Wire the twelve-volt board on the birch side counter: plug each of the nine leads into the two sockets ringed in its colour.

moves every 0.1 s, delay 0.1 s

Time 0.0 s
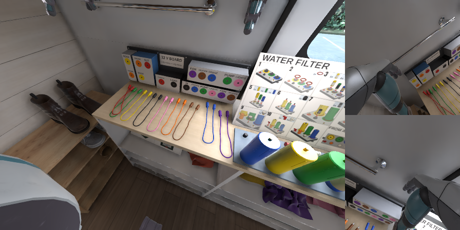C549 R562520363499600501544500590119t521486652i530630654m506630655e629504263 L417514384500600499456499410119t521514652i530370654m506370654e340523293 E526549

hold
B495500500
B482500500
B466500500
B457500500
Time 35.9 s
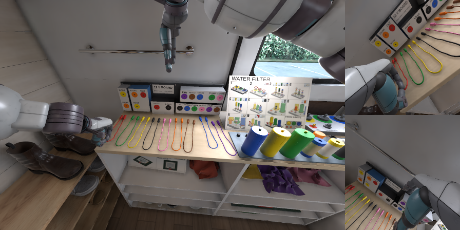C535 R498524374499600500501500600119t521486652i530630654m506630655e602508313 L419610345480598502491500400000t524457632i529440634m509445578e346499258 E500535

L499505496
hold
hold
hold
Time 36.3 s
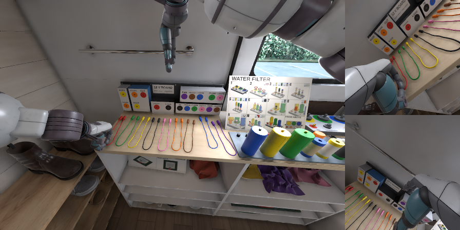C535 R498524374499600500501500600119t521486652i530630654m506630655e602508313 L419612344480598502490500400000t524457632i529440634m509445578e346500257 E500535

Lt501493497i501504496m500500501
Lt501500499i499493499m500501506
Lt500508500i497480501m500501507
Lt500511502i497477502m500501508
Lt500510502
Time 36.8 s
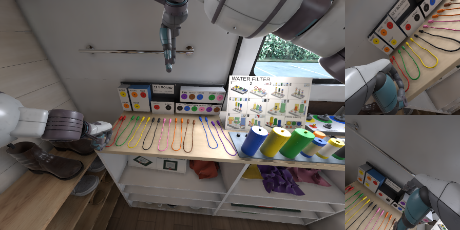C535 R498524374499600500501500600119t521486652i530630654m506630655e602508313 L419612344480598502490500400000t524458632i528433633m509446583e346500257 E500535

Lm500500507
hold
hold
L500497500
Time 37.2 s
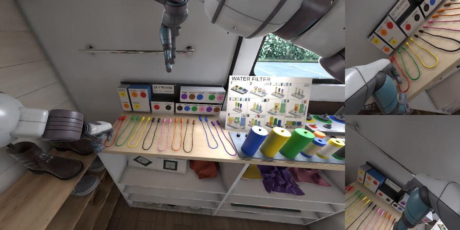C535 R498524374499600500501500600119t521486652i530630654m506630655e602508313 L419612344480598502491500400016t524468634i525416635m509446591e346500257 E500535

L500493500
L500487500
L500484500
L500482500
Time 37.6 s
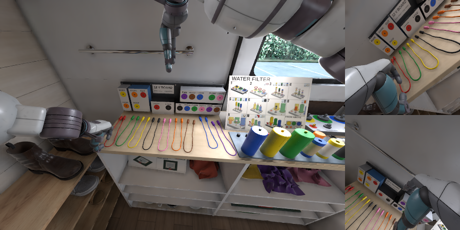C535 R498524374499600500501500600119t521486652i530630654m506630655e602508313 L419609344480598502490500400017t524468634i525416635m509446592e346498256 E500535

L500482500
L500485500
L500489500
L500494500
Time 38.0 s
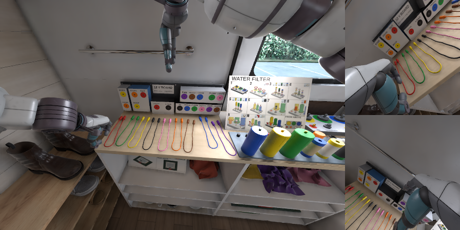C535 R498524374499600500501500600119t521486652i530630654m506630655e602508313 L419602344480598502490500400017t524468634i525416635m509446592e346495253 E500535

hold
hold
hold
Rm500499500
Ri497500500m500482500
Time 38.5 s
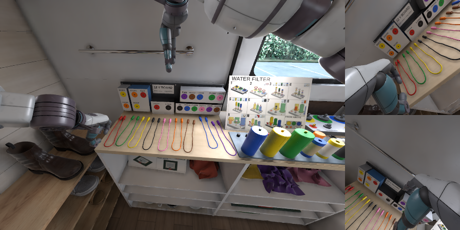C535 R498524374499600500501500600119t521486652i530630654m506630655e602508313 L419601344480598502490500400017t524468634i525416635m509446592e346495252 E500535

Ri494500500m500450485
Ri493500499m502433457
Ri495500499m503447443
Rm503475456
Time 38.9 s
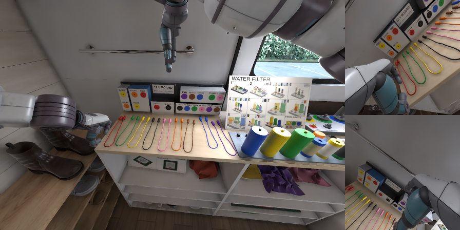C535 R498524374499600500501500600088t521486652i523629653m507561614e602508313 L419601344480598502490500400017t524468634i525416635m509446592e346495252 E500535

hold
Rm500499493
Rm500500498
Rt500503501i499489502 L500497502500502501500
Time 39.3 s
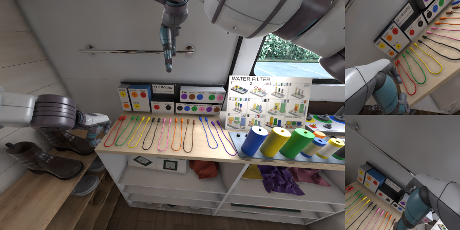C535 R498524374499600500501500600085t521486652i522629653m509554593e602508313 L419601344480598502490500400017t524468634i525416635m509446592e346495252 E500535

Rt500507501i499486502 L500493504500505502500
Rt500510501i500485501 L500489506501509503500
Rt500510500i500488500 L500486507501512504500
R498502499t500510500i500489500 L500483509501515505500
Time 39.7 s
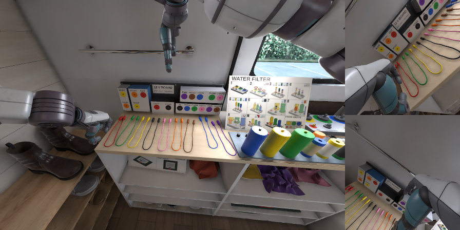C535 R498524374499600500501500600066t522497653i522612654m509554593e602508313 L418597346476597505479500402017t524468634i525416635m509446592e346492251 E500535

R494507497500501499500t500510500i500489495 L501481510501517505500
R491512496500502499500t500511500i501490489 L500479511502518505500
R489513495500502499500t500510499i502490485 L499478512503519505500
R487515494500503499500t500510494i502491486 L499479511503519505500
